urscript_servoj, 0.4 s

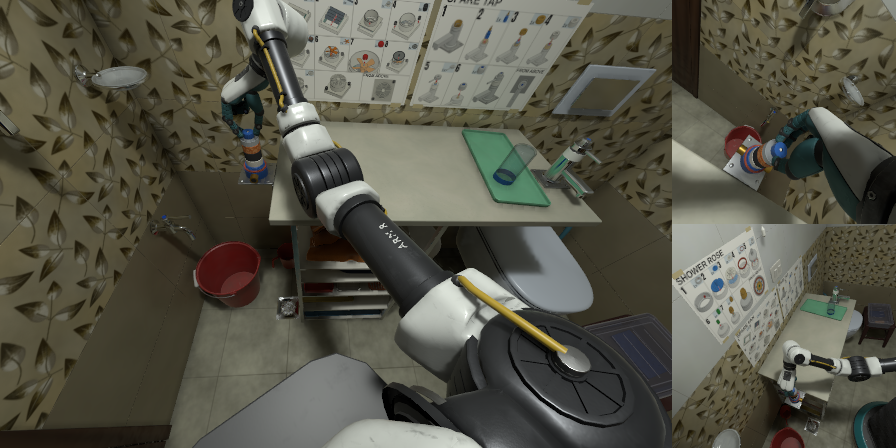R joints 81 6 54 38 -108 -53, 683 -197 130, 0 -1 -100, 43 90 -1, 20, tips 15 29 125, 24 64 126, 6 63 126, -10 41 66, -22 39 59. Torso joints 235. Base. Head -34 45. Camera 126 -49 474, 48 -39 -78, -55 -83 8
servoj([1.4063, 0.1121, 0.9381, 0.6611, -1.8766, -0.9172])
rq_move(203)
set_thumb([0.015, 0.029, 0.125])
set_index([0.024, 0.064, 0.126])
set_middle([0.006, 0.063, 0.126])
set_ring([-0.010, 0.041, 0.066])
set_little([-0.022, 0.039, 0.059])
set_torso([0.235])
set_base([0.000, 0.000, 0.0000])
set_head([-0.5939, 0.7866])

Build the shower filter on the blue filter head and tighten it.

servoj([1.5163, 0.1158, 0.7123, 0.6911, -1.8865, -1.1293])
rq_move(250)
set_thumb([0.018, 0.054, 0.115])
set_index([0.022, 0.050, 0.121])
set_middle([0.006, 0.050, 0.120])
set_ring([-0.010, 0.041, 0.063])
set_little([-0.021, 0.039, 0.056])
